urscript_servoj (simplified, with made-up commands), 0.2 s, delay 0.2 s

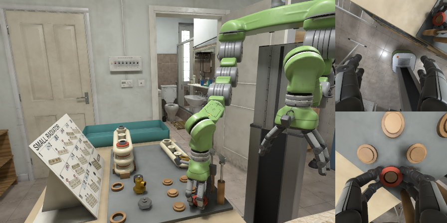R joints -25 41 14 30 148 102 -29, 597 41 29, 0 0 -100, -93 -38 0, 35, tips 19 -26 146, 18 25 146, -18 25 146, -18 -26 146. L joints 8 -27 93 51 70 -159 151, 461 253 210, 0 0 -100, 0 -100 0, 126, tips 18 74 147, 18 -74 147, -18 -74 147, -18 74 147. Torso joints 836. Base. Camera 1043 424 458, -62 -75 -21, -77 64 -2
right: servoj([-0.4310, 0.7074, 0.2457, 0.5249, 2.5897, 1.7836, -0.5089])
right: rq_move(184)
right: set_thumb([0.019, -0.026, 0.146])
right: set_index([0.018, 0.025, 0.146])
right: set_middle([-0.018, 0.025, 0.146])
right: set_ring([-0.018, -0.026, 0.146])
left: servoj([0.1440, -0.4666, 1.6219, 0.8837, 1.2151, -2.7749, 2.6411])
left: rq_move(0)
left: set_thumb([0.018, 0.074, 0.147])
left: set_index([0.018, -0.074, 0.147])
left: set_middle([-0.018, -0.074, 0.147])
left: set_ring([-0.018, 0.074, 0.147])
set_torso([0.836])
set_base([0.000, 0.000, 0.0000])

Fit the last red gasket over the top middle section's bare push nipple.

right: servoj([-0.3622, 0.6760, 0.3741, 0.5424, 2.5124, 1.9437, -0.6543])
right: rq_move(214)
right: set_thumb([0.018, -0.020, 0.145])
right: set_index([0.018, 0.017, 0.144])
right: set_middle([-0.018, 0.017, 0.144])
right: set_ring([-0.018, -0.017, 0.144])
left: servoj([0.1431, -0.4658, 1.6217, 0.8829, 1.2147, -2.7749, 2.6418])
set_base([0.000, 0.000, -0.0001])
